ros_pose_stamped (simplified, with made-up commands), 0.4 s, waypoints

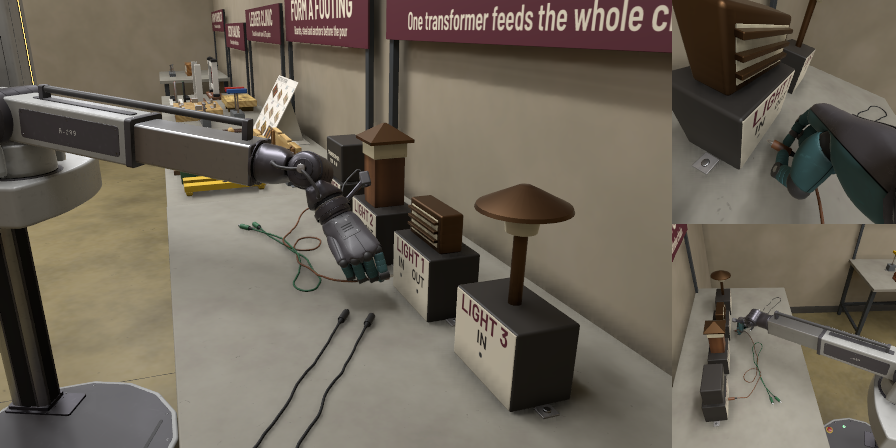R 855 -265 881, 32 15 -94, 43 -90 1, 0, tips 18 37 104, 19 58 104, 7 32 69, -8 29 64, -17 31 56. Base. Camera 876 -1189 1309, -10 94 -33, 100 10 -2
pose: {position: {x: 0.8547, y: -0.2654, z: 0.8811}, orientation: {x: -0.960, y: -0.216, z: -0.174, w: 0.037}}
gripper: {position: 0.0000}
thumb: {thumb_x: 0.0185, thumb_y: 0.0370, thumb_z: 0.1037}
index: {index_x: 0.0189, index_y: 0.0581, index_z: 0.1037}
middle: {middle_x: 0.0068, middle_y: 0.0324, middle_z: 0.0695}
ring: {ring_x: -0.0079, ring_y: 0.0287, ring_z: 0.0637}
little: {little_x: -0.0170, little_y: 0.0310, little_z: 0.0560}
base: {forward: 0.0000, left: 0.0000, turn_left: 0.000}

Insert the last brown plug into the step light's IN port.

pose: {position: {x: 0.8664, y: -0.2605, z: 0.8820}, orientation: {x: -0.960, y: -0.217, z: -0.174, w: 0.037}}
gripper: {position: 0.0006}
thumb: {thumb_x: 0.0185, thumb_y: 0.0422, thumb_z: 0.1004}
index: {index_x: 0.0203, index_y: 0.0513, index_z: 0.0998}
middle: {middle_x: 0.0068, middle_y: 0.0326, middle_z: 0.0691}
ring: {ring_x: -0.0087, ring_y: 0.0292, ring_z: 0.0631}
little: {little_x: -0.0167, little_y: 0.0310, little_z: 0.0572}
